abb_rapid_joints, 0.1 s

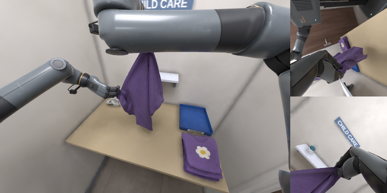R joints 121 51 -78 110 62 -109 85, 557 -46 581, 39 -36 -85, 85 -21 48, 0, tips 15 41 124, 24 50 125, 6 51 126, -13 48 121. L joints 53 73 -32 106 132 -63 -129, 590 120 365, 65 -60 -46, 74 64 21, 0, tips 18 -41 123, 24 -58 126, 6 -51 126, -13 -48 121. Torso joints 684. Base. Head -4 36. Camera 137 -6 655, 81 -6 -59, -7 -100 0
T_ROB_R: MoveAbsJ [121.0,51.2,-78.2,110.1,61.8,-109.0,84.8], vmax, fine, tool0;
T_ROB_R: g_MoveTo 0.0;
T_ROB_R: Set_thumb [15.3,40.6,123.6];
T_ROB_R: Set_index [23.7,49.8,124.7];
T_ROB_R: Set_middle [5.6,50.9,126.3];
T_ROB_R: Set_ring [-12.6,47.6,121.2];
T_ROB_L: MoveAbsJ [53.5,72.5,-32.4,105.6,131.7,-63.4,-129.0], vmax, fine, tool0;
T_ROB_L: g_MoveTo 0.0;
T_ROB_L: Set_thumb [18.5,-41.1,123.3];
T_ROB_L: Set_index [24.4,-57.6,126.2];
T_ROB_L: Set_middle [5.6,-50.8,126.0];
T_ROB_L: Set_ring [-12.6,-47.6,120.7];
Set_torso [684.4];
Set_base [0.0,0.0,0.0];
Set_head [-4.0,36.1];

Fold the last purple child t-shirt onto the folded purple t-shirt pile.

T_ROB_R: MoveAbsJ [121.0,51.2,-78.1,110.1,61.8,-109.1,84.7], vmax, fine, tool0;
T_ROB_R: Set_thumb [23.3,81.2,99.6];
T_ROB_R: Set_index [21.8,24.5,111.2];
T_ROB_R: Set_middle [5.6,35.0,117.0];
T_ROB_R: Set_ring [-13.1,47.5,121.2];
T_ROB_L: MoveAbsJ [53.4,72.6,-32.4,105.6,131.6,-63.4,-129.0], vmax, fine, tool0;
T_ROB_L: Set_thumb [18.5,-45.1,118.8];
T_ROB_L: Set_index [24.4,-56.1,122.7];
T_ROB_L: Set_middle [5.6,-57.8,124.5];
T_ROB_L: Set_ring [-14.1,-63.1,122.7];
Set_base [0.1,0.0,0.0];
Set_head [-3.9,36.3];
